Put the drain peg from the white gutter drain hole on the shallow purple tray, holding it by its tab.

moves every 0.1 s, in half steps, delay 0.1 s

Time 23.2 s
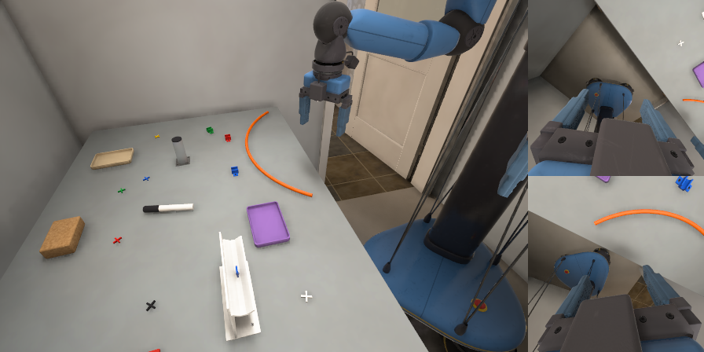C538 R532583401500600500424500565094e609535420 L579557301500600500424500565094e649521331

hold
R500504500 L500504500
R500518500e500518500 L500518500e500518500
R500536500e500536500 L502536500e500536500
R502546500e502544500 L502548500e502544500
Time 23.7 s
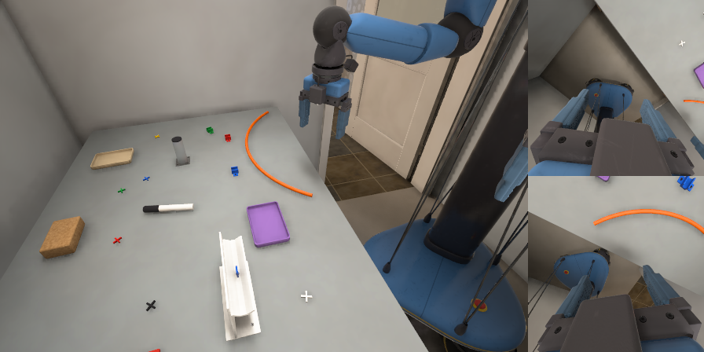C538 R532588401500600500424500565094e609539420 L579561301500600500424500565094e649525331

R500548500e502542500 L498548500e502542500
R500546500e500542500 L500546500e500542500
R500540500e500542500 L500540500e500542500
R500534500e500542500 L500532500e498540500
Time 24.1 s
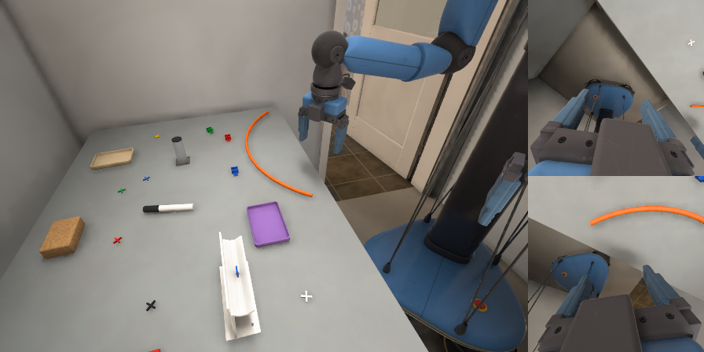C538 R532598400500600500424500565094e609549420 L579571301500600500424500565094e649534331

R500522500e498534500 L500520500e498534500
hold
hold
hold
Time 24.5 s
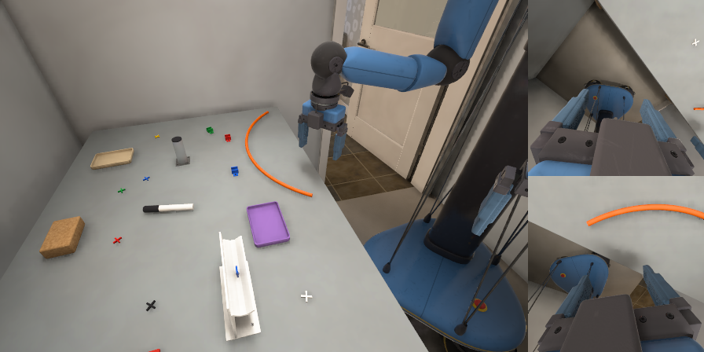C538 R532601400500600500424500565094e609553420 L578574301500600500424500565094e649538331

hold
hold
R491494474496504507500
R479488444490510516500
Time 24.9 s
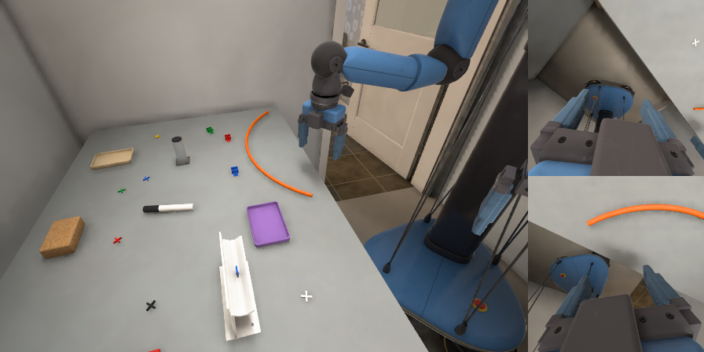C538 R532601400499600500424500565094e609553420 L579574301500600500424500565094e649538331

R469482422485516523500
R464478407482518527500
R461476396482518529500
R457474393481520531460
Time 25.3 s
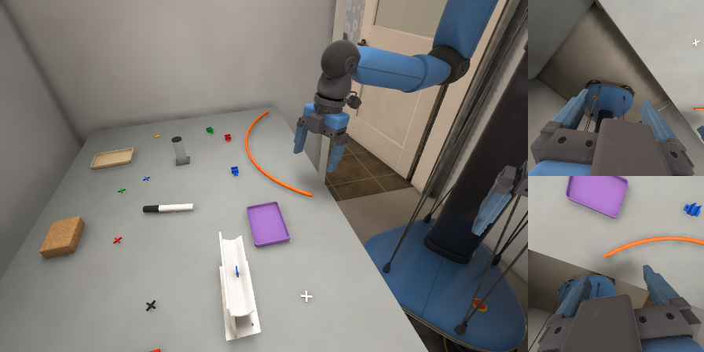C538 R523596379478597489434493575094e608553419 L579574301500600500424500565094e649538331

R455474392479522532460
R457476393479520532460
R457476393479520532500
R455474392479520532460
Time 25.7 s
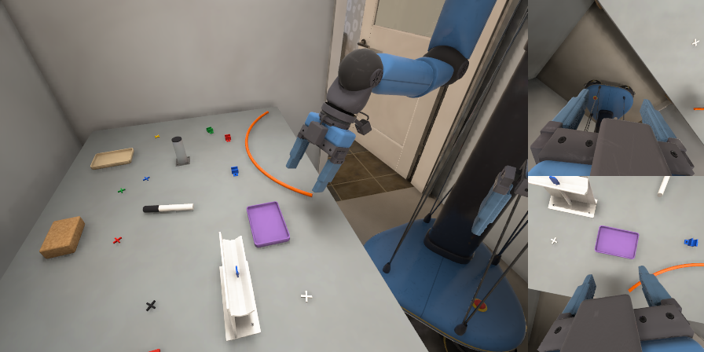C538 R515591358456588482447491584072e605553416 L579574301500600500424500565094e649538331

R455476394479520532468
R455478394481520533500
R454480396481520533500
R454482398481520533500
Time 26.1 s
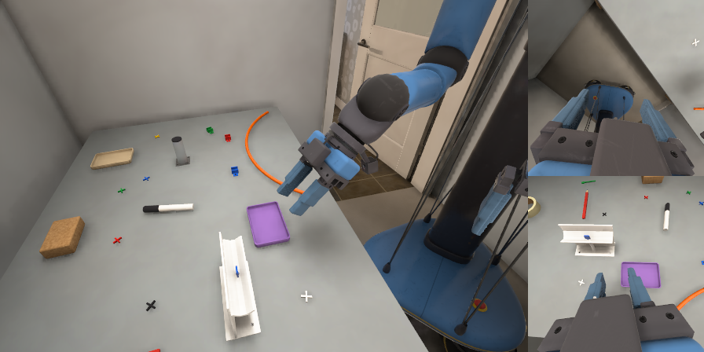C538 R503586332431569479466493594033e597550404 L579574301500600500424500565094e649538331

R457488411482518529500
R462496427485514523500
R470504449488510518500
R478510469491506512500
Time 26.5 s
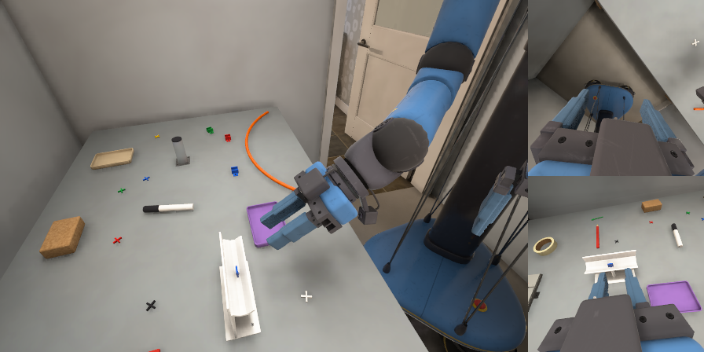C538 R495585316417553481477499597033e590545391 L579574300500600500424500565094e649538331

R488508487496504507500 L502500502
R495502497
hold
hold
